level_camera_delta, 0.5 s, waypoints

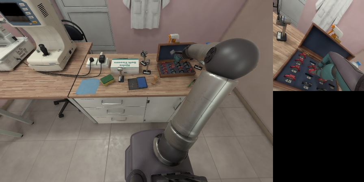R 306 514 638, -1 100 9, 3 -9 100, 0, tips 15 42 125, 17 55 126, 6 44 70, -9 40 62, -21 39 56. Base. Head -3 54. Camera 606, 0 81 58, 100 0 0

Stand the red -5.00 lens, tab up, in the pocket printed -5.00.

R495494559500500501501t501508498i501491497m500501497r499501498l500501498 B500500500
